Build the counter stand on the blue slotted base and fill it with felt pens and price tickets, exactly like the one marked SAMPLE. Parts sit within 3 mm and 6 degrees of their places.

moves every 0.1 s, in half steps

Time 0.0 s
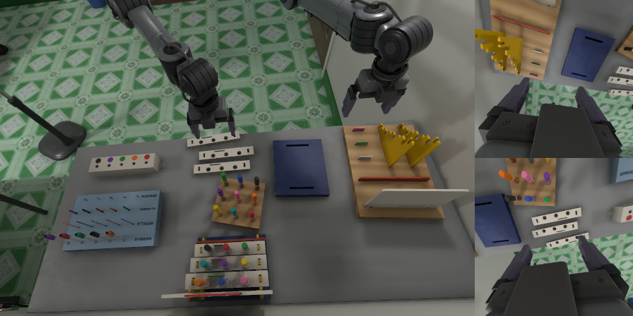C562 R468655350500600500400500498094e416598424 L572644352500600500400500498094e532602433

hold
B504500500
B515500500
B530500500
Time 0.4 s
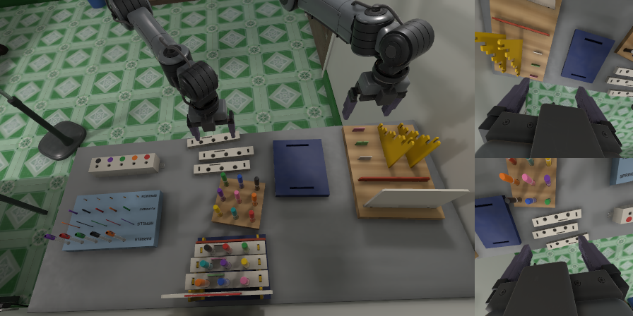C562 R468655346500600500400500498094e416598421 L572644349500600500400500497094e532602430

B543500499
B552500499
B557500499
B557501499
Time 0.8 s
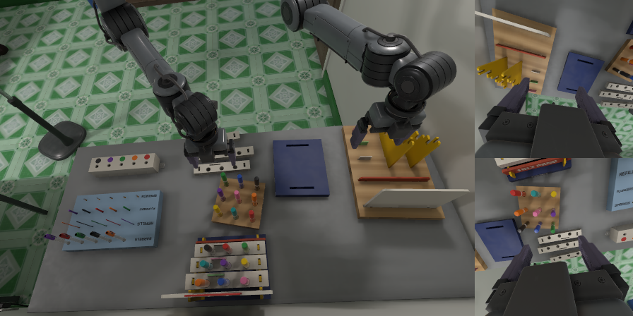C562 R468655322500600500400500498094e417598399 L572644324500600500400500498094e533602408

B554501500
B547500500
B536500500
B523500499
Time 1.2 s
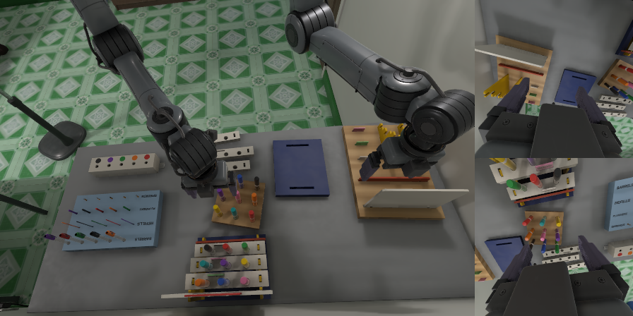C562 R469654302500600500400500498094e417598378 L573643304500600500400500498094e533601387

B509500500
hold
hold
hold
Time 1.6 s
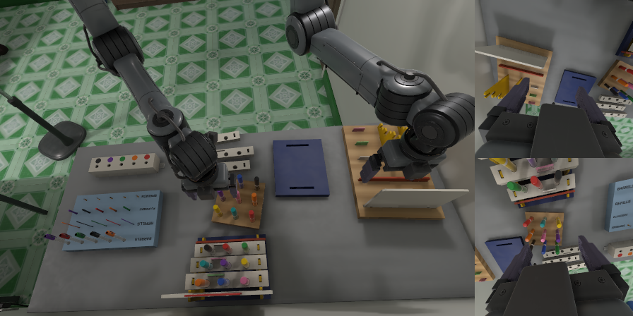C562 R469655302500600500400500498094e417598376 L573644305500600500400500498094e533602385

hold
hold
hold
R478498518
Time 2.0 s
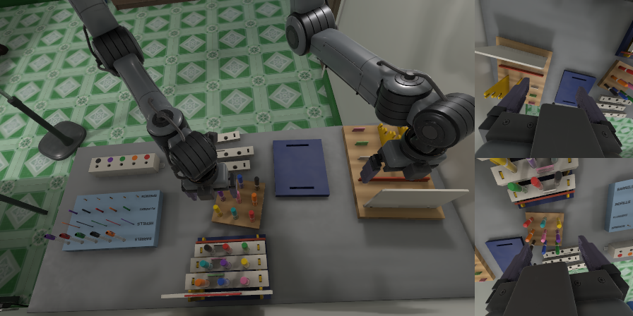C562 R469654302500600500400500498094e417598376 L573644304500600500400500498094e533602385

R451498537 L504502504500500500460
R429500552 L515510528500500500460
R423496557 L528518550500500500460
R420494561502500502500 L542522569
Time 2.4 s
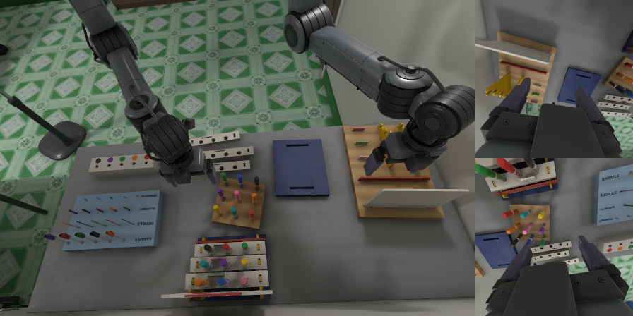C562 R453654314500600500400500498094e408604389 L578646312500600500400500498083e533603388

R419492559 L551526580500500502460
R419492557 L559530579500500502460
R419494557500500502500 L564532574502500500465
R419496555 L569534568502502500500
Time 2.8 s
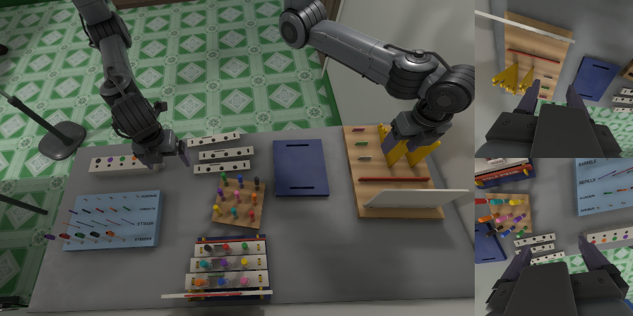C562 R435652327499600500400499498094e400606407 L591653329498600500400498498052e531604395

R419496555 L571534565500504500500
R417496555 L571538565500504498500
R417498555 L567544566500506498500
R417498555 L555554567500508498500
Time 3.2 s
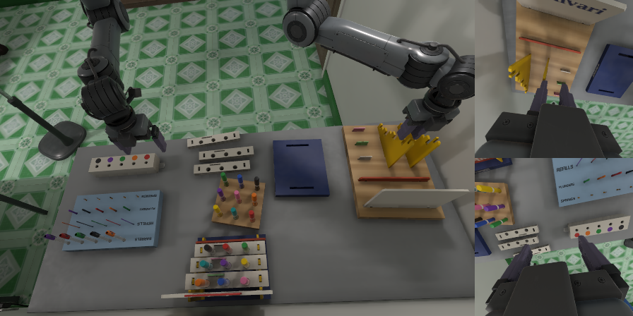C562 R416651339499600500400499498094e395604424 L606662344499600500400499502027e534604397

R417500553500500500500 L539562565500506498500
R424502548 L521568559500504498500
R433502540 L512564550
R450500528500500500500 L506548535500502498500
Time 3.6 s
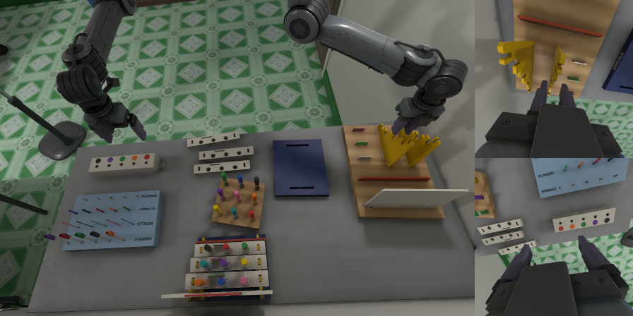C562 R402651348500600500400500498094e400599438 L611675355499600500400499505027e535604400

R470500519 L503530523
R485500510 L503514512
hold
hold
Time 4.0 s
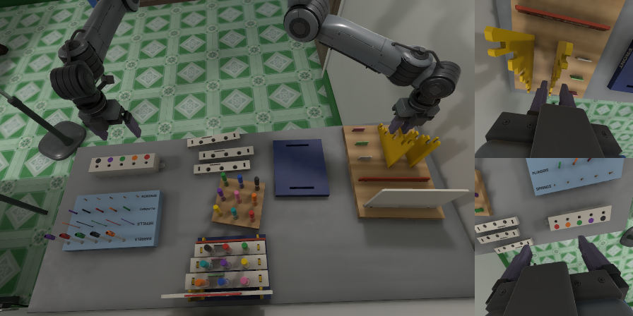C562 R397651351500600500400500498094e403598441 L611680358500600500400500506027e535604402

hold
hold
L498518498
L498536498
